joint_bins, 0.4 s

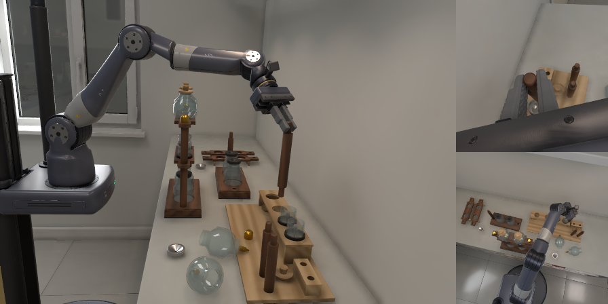R joints 11 45 48 -43 59 -117, 701 -263 1218, 36 -67 -65, -88 -48 1, 15. Torso joints 574. Base. Camera 447 -1132 1399, 11 95 -28, 99 -10 5

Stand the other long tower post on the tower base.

128 128 128 128 128 128 20 128 128 174 128
